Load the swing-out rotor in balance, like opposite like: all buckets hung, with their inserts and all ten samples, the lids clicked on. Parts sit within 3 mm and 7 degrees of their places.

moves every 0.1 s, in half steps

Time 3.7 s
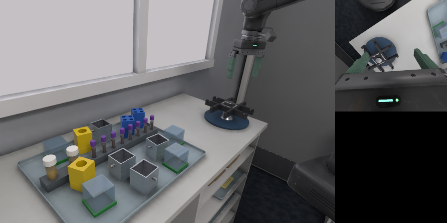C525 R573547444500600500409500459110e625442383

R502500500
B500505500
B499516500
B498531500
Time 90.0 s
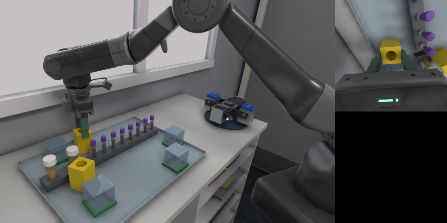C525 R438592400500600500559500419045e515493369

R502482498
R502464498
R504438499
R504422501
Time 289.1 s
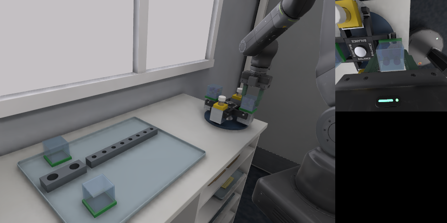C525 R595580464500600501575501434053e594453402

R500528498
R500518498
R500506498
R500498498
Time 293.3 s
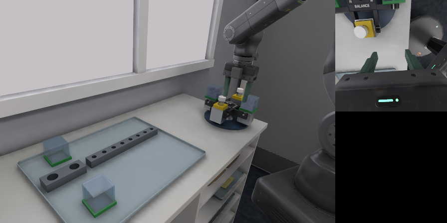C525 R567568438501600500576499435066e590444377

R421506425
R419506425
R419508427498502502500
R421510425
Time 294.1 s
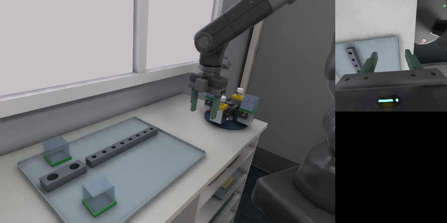C525 R532571406501600500574499433066e579444365

R419512425
R419512425500502502500
R419512427500502502500
R419514427500502502500
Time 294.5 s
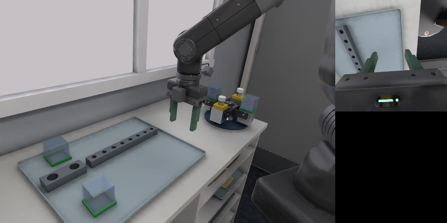C525 R514574390501600501573500432066e570446360

R419514427
R421514427498502502500
R421514427
R421514427500502502500
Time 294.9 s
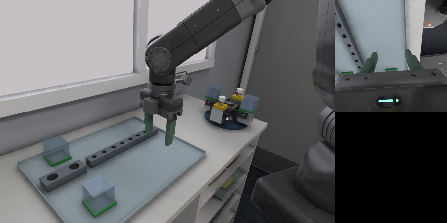C525 R497577374501600500573500431066e559451355

R421514427
R421516427
R421518429498502500500
R425518429
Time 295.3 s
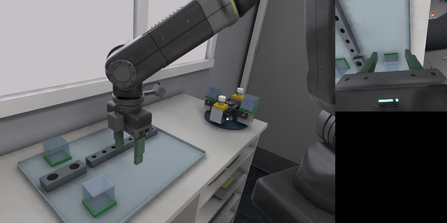C525 R479581358501600500572500430066e547458347

R430516434
R437516441
R453512456
R471508472
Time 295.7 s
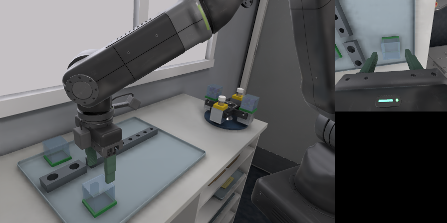C525 R467584347501600500572500430066e537465341

R487504488500500502500
R498502498
hold
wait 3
R504498503
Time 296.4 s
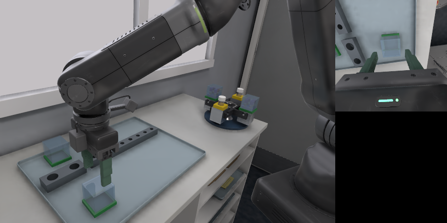C525 R466585346500600500572500430066e536466340

R503498504
hold
hold
hold
R502512500
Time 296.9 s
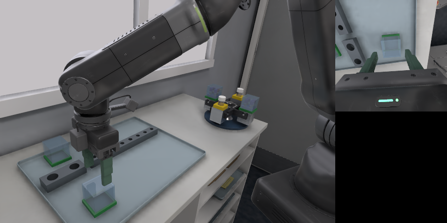C525 R466585346500600500572500430066e536466340

R502528500
R502544500
R502552500
R502548500
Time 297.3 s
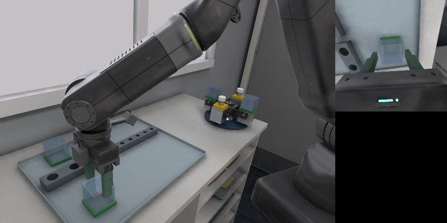C525 R466595346500600500572500430066e532470340

R502534500
R504522501
R502512500
R502506500
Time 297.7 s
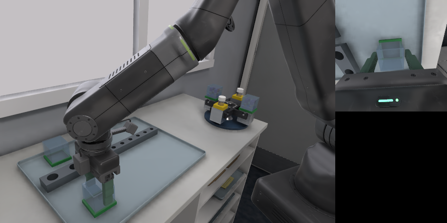C525 R466600346500600500572500430066e529473339

hold
hold
R502498500500502500460
R502498500500502500460
R500498500500500500460
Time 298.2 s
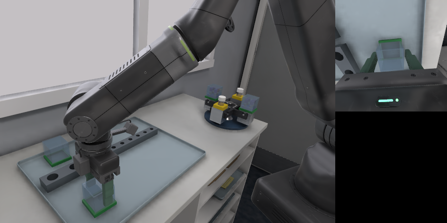C525 R466600346500600500571500430066e529473339

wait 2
R502498500500500500460
R502498500500500500490
R502498500500500500490
R502498500500500502490
